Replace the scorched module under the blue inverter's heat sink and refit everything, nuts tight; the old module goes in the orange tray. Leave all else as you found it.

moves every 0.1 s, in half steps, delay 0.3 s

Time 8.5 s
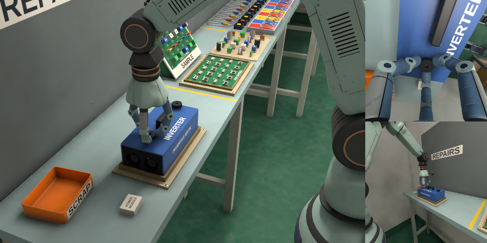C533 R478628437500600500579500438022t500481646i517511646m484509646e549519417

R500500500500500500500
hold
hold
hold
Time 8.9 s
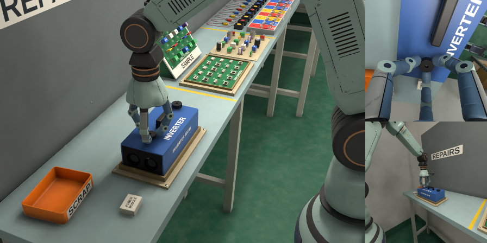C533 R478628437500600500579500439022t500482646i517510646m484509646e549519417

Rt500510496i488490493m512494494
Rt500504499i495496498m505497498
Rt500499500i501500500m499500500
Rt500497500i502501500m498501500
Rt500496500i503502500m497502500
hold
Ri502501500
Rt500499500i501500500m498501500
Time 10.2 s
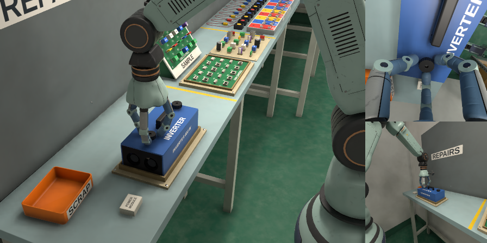C533 R478628437500600500579500439032t500476647i521513646m479512646e548519417

R500498500500580500500t500505500i496498500m503498500
R500500500500600500500t500505500i496498500m503498500
R500500500500610500500t500505500i496498500m503498500
R500500500501614499500t500505500i496497500m503498500
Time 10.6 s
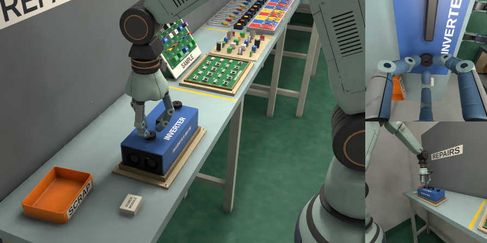C533 R478624437500600500560500420024t500481647i517510646m482510646e551519417

R500500500501612499500t500505500i496497500m503498500
R500500500501614499500i496497500m503498500
R500500500500614500500i496498500m503498500
R500500500501614501500m504498500
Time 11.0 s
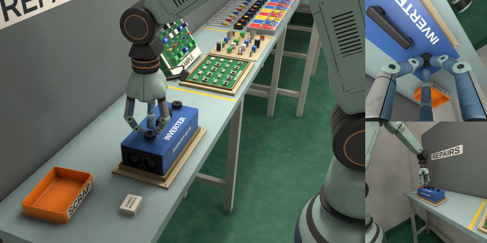C533 R479624437500600500482500402014t500487647i513508647m485508646e551518417

R500500500501614501500
R500500500500612500500t500501499i498499499m501500499
R500500500500612500500t500505497i494496496m505497497
R500500500500612500500t500500501i499500500m502499500
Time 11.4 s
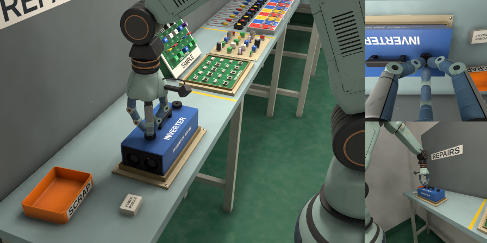C533 R479624437500600500414500449007t500490647i509505647m489506646e551518417

R500500500500612500500t500499501i501501501
R500500500500614500500m500500502
R500500500500614500500
R500500500500614500500
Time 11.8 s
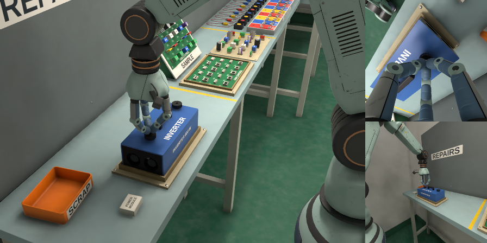C533 R479624437500600500405500530002t500491646i507504646m492505645e551518416

R500500500501612499500
R500500500501612499500
R500500500500612500500
R500500500501614501500
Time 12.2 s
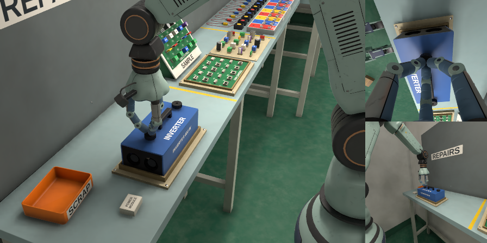C533 R479624437500600500461500592004t500490647i508505646m491505647e551518417

R500500500501614501500
R500500500500612500500
R500500500500612500500
R500500500501610499500
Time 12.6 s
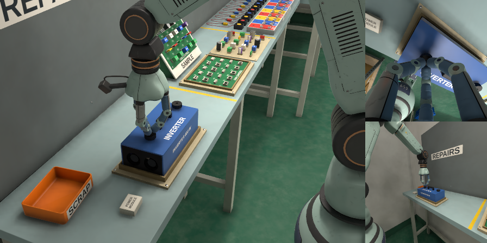C533 R478624437500600500543500590004t500490647i508505646m492505647e551518417

R500506500501598499500
R500514500500578500500
R500518500500524500500
R500520500500464500500
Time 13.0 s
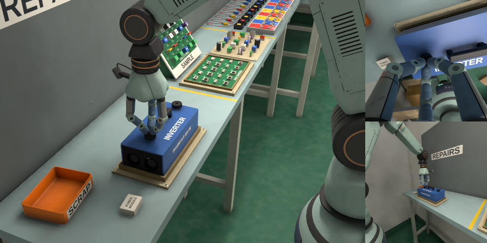C533 R479624437500600500596500529004t500490647i508505646m492505647e551518417

R500522500500422500500m499500500
R500522500500396500500t500499501
R500520500499384499500i501499501
R501520501500380497500t500498501m500500501
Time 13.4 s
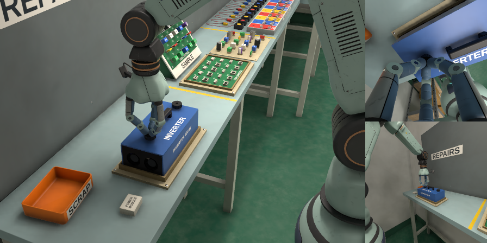C533 R478625437499600500596501526003t500491646i508505646m492505646e550519417

R501520501500380497500
R501520501499380499500i502499501
R501520501499380499500
R500520500500380500500t500498502i503499502
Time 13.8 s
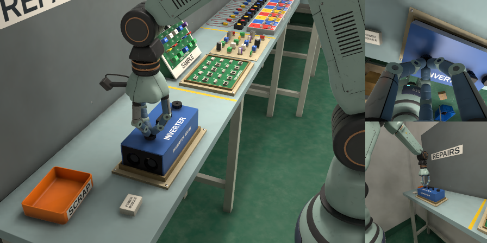C533 R478625437499600500544500590003t500491646i507506646m491504646e550519417

R500520500500380500500m500502502
R501520501501382499500
R501522501501382499500
R500522500499380499500
